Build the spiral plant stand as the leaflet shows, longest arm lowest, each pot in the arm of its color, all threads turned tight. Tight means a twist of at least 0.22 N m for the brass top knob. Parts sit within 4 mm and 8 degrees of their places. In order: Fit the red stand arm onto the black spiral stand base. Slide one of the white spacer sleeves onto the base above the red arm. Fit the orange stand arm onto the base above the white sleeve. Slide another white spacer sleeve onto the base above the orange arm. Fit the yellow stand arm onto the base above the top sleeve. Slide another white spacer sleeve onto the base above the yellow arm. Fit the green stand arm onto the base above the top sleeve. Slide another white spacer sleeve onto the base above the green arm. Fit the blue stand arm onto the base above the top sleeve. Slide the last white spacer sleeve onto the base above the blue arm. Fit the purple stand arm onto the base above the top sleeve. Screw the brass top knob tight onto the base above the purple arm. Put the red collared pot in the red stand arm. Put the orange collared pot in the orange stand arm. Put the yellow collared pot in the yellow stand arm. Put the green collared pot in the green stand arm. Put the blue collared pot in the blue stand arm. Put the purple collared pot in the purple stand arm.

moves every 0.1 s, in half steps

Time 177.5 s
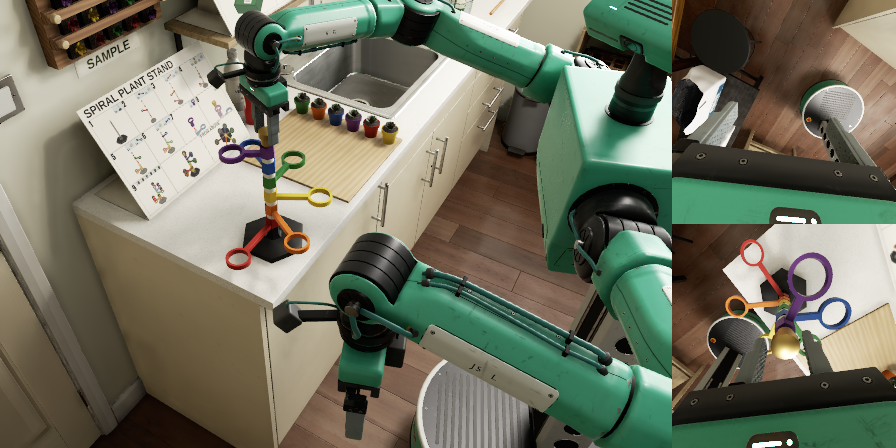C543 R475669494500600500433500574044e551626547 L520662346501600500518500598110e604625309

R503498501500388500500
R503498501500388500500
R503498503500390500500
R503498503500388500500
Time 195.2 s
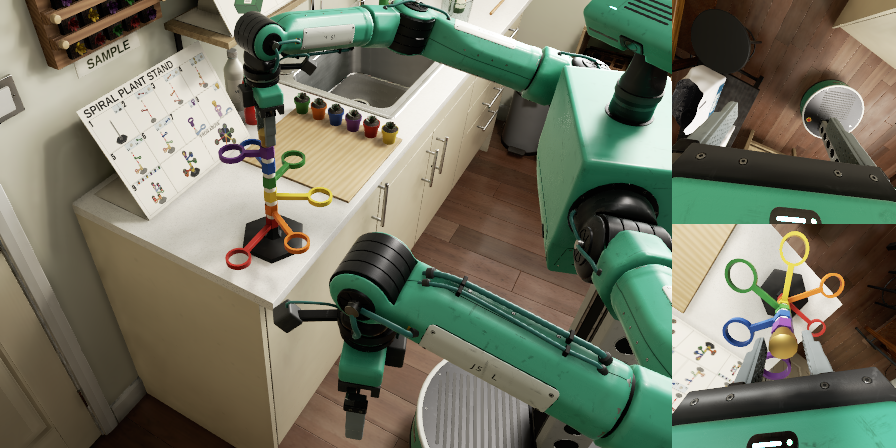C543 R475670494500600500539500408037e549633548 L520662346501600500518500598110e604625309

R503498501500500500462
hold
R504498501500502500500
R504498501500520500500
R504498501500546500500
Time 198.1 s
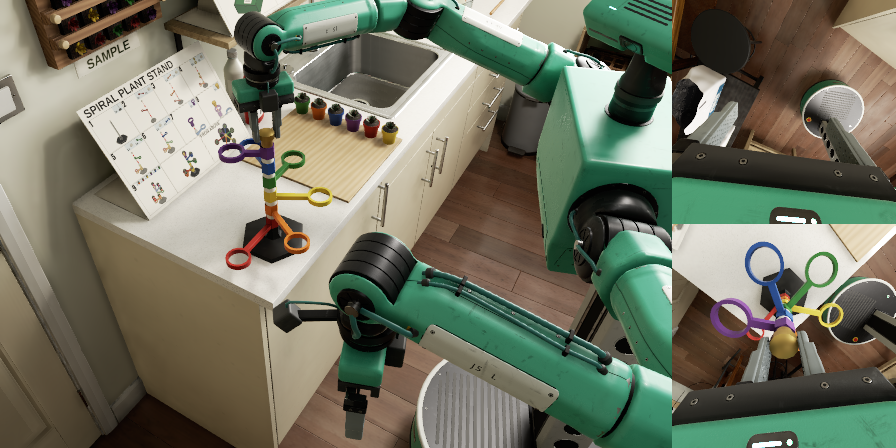C543 R475670494500600500596500529033e552622546 L520662346501600500518500598110e604625309

R504498501500596500500
R504498501500574500500
R504498501500544500500
R504498501500518500500
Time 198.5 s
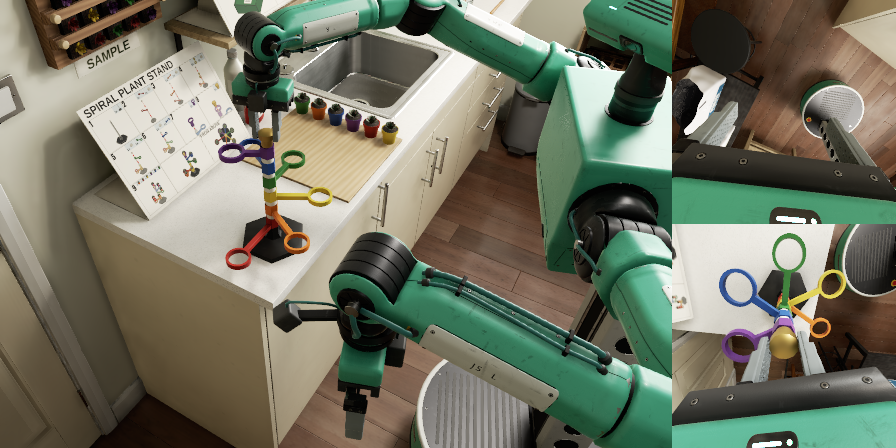C543 R475670494500600500597500477033e553619545 L520662346501600500518500598110e604625309

hold
hold
R504498501500500500511
hold
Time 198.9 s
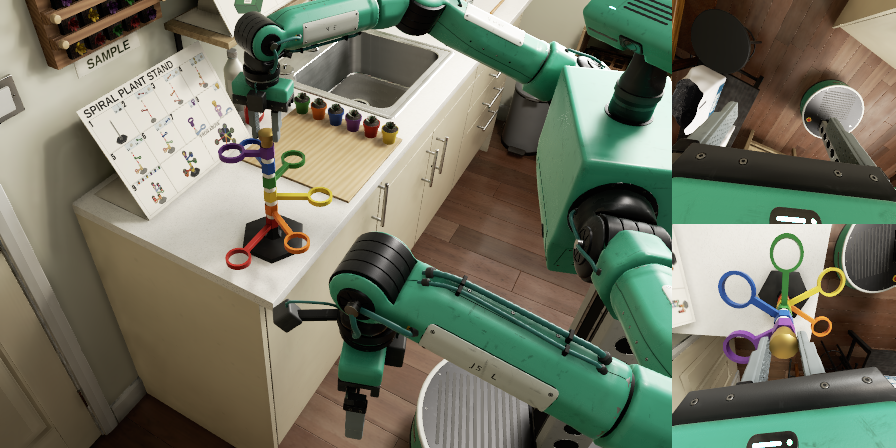C543 R475670494500600500596500473039e553619545 L520662346501600500518500598110e604625309

hold
hold
R502498506500492500500
R502498506500480500500
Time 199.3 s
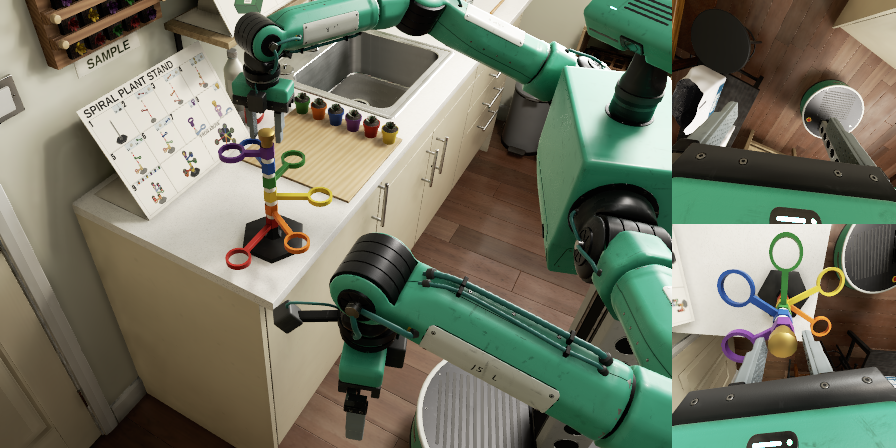C543 R475670494500600500597500475044e553619545 L520662346501600500518500598110e604625309

R503498503500464500500
R503498501500446500500
R503498501498440501500
R503498503498450501500
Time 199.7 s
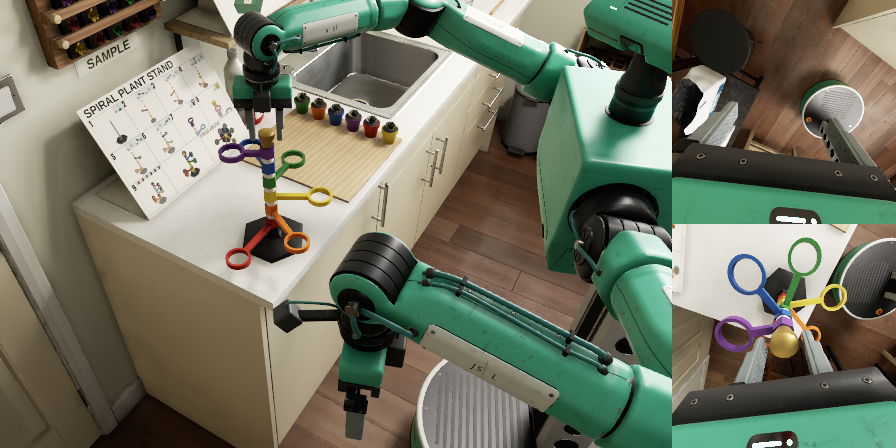C543 R475670494501600500600499510044e552621545 L520662346501600500518500598110e604625309

R504498505501464502500
hold
hold
R503498501500500500500
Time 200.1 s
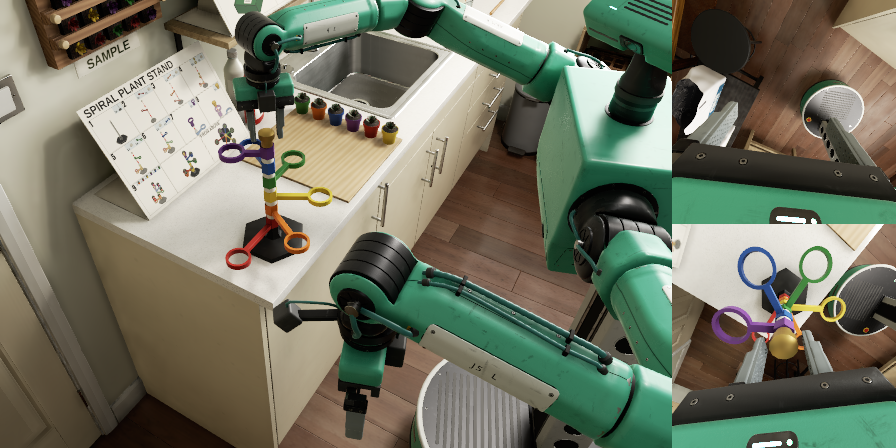C543 R475670494500600500597500525044e552621546 L520662346501600500518500598110e604625309

hold
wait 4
R503498503
hold
hold
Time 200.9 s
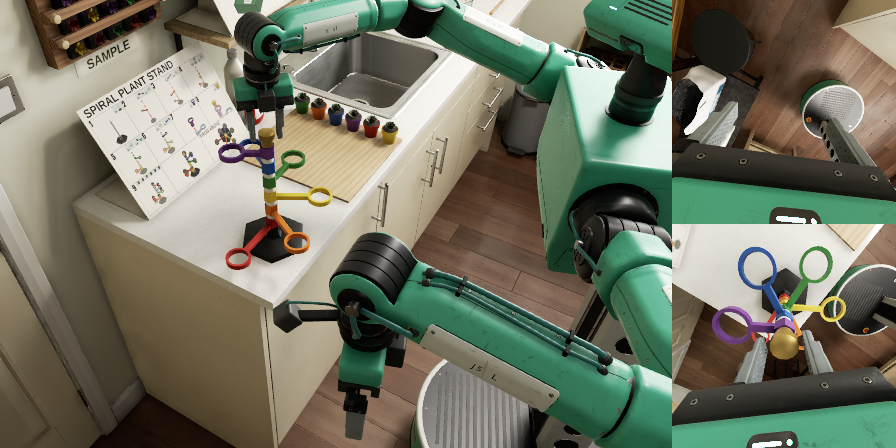C543 R474670494500600500597500526044e552621546 L520662346501600500518500598110e604625309

R503498503500500500460
R505498502500500500460
R504498501498500501490
R503498501498500501490
R503498501500502500490
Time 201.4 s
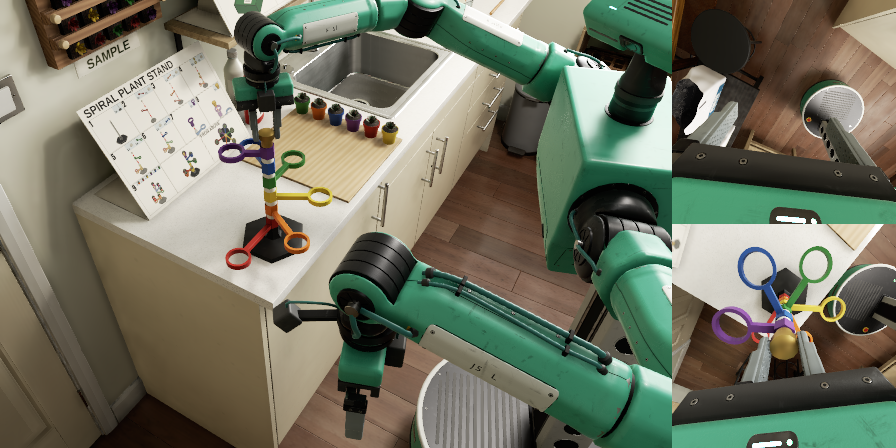C543 R474670494500600500597500525033e552621546 L520662346501600500518500598110e604625309

R503498501500514500500
R503498501500534500500
R503498501500556500500
R503498501500572500500
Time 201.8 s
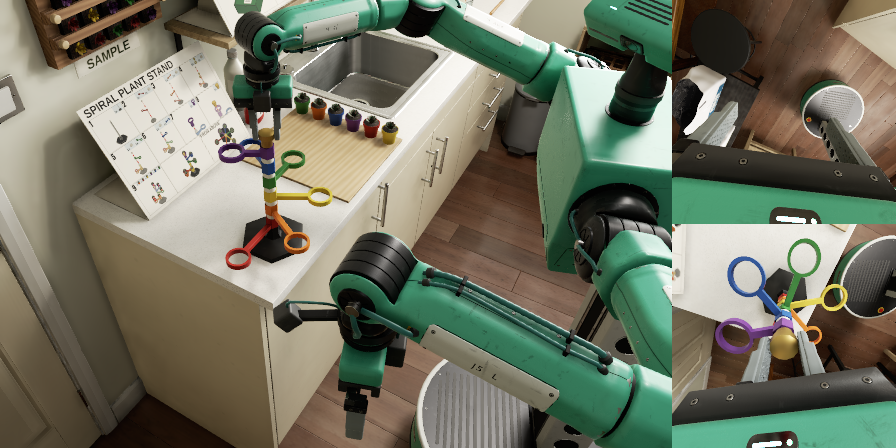C543 R475670494500600500600500496033e552621546 L520662346501600500518500598110e604625309

R503498501500568500500
R503498501500556500500
R503498501500534500500
R503498501500514500500
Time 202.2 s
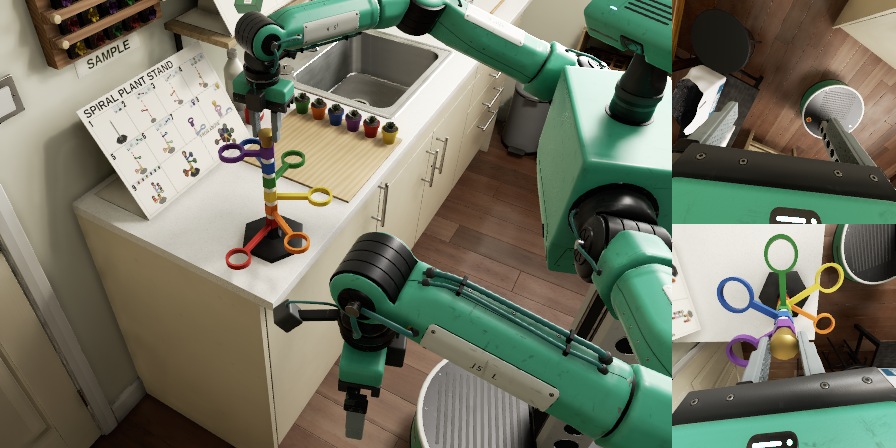C543 R475670494500600500593500463033e553619546 L520662346501600500518500598110e604625309

hold
hold
R503498501500514500500
R503498501500528500500
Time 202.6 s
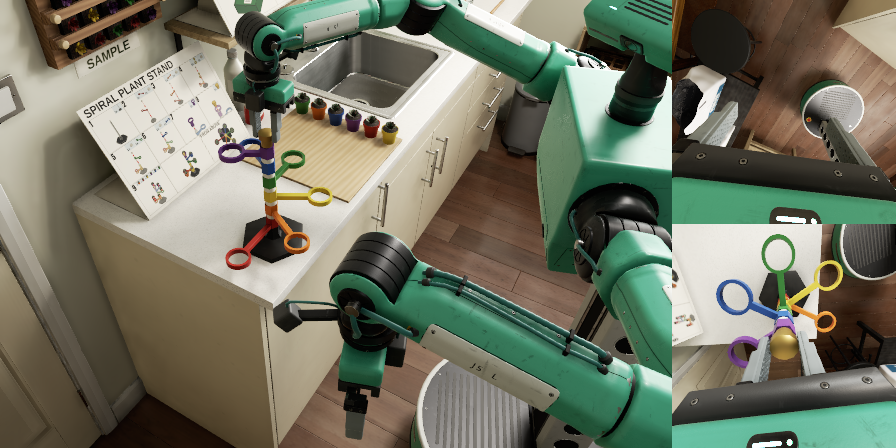C543 R475670494500600500591500457033e553619545 L520662346501600500518500598110e604625309

R503498501500532500500
R503498501500530500500
R503498501500522500500
hold
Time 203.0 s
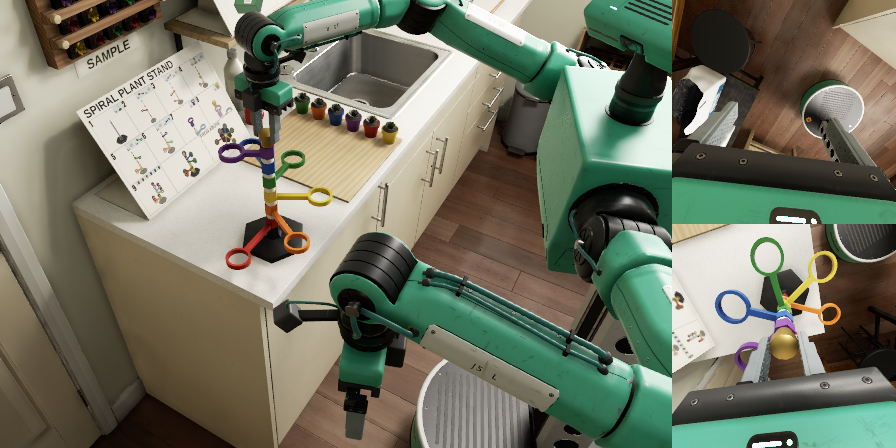C543 R475670494500600500582500443033e553619545 L520662346501600500518500598110e604625309

hold
R503498503500502500517
hold
hold
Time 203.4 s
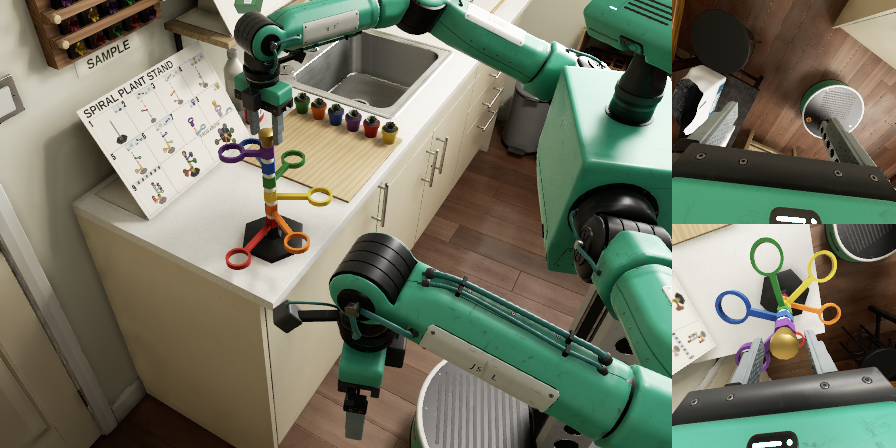C543 R475670494500600500582500442050e553619545 L520663346501600500518500598110e604625309

hold
R503496503
R503484503
R506470504
R516464520500494500500
